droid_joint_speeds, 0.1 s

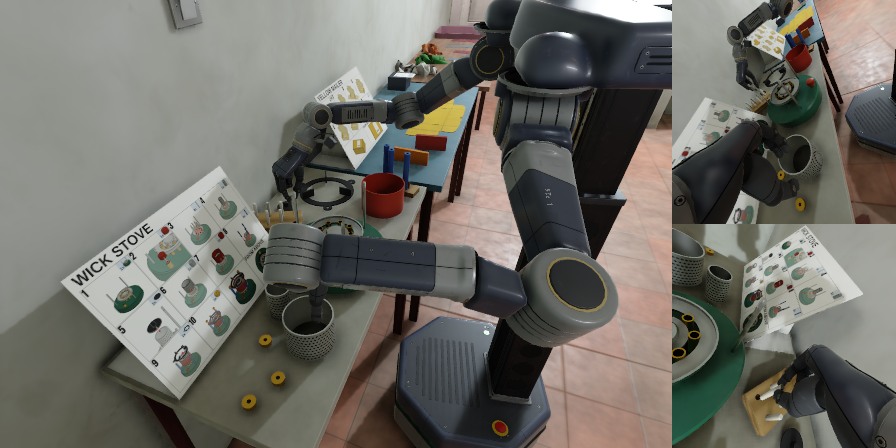R joints 24 53 -65 70 55 -60 -14, 593 -47 126, 1 0 -100, 68 73 0, 0, tips 16 39 124, 16 58 125, 6 44 67, -9 40 59, -21 40 54. L joints 84 71 -79 80 106 -91 -80, 405 401 204, 0 0 -100, -25 97 0, 39, tips 15 -20 124, 23 -73 126, 6 -74 126, -10 -40 65, -21 -39 60. Torso joints 632. Base. Camera 265 828 700, 18 -78 -59, -98 -20 -4

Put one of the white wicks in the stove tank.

[-0.02, 0.31, 0.14, 0.42, -0.15, -0.47, 0.72, 1.00, 0.000, 0.000, 0.000, 0.003, -0.011, -0.005, 0.000, 0.000, -0.009, -0.009, 0.009, -0.012, -0.003, 0.008, -0.012, 0.00, 0.02, 0.01, 0.00, 0.01, -0.01, 0.01, 0.59, 0.000, 0.000, 0.000, 0.000, 0.000, 0.000, 0.000, 0.000, 0.000, 0.000, 0.000, 0.000, 0.000, 0.000, 0.000, -0.009, 0.000, 0.000, 0.00]
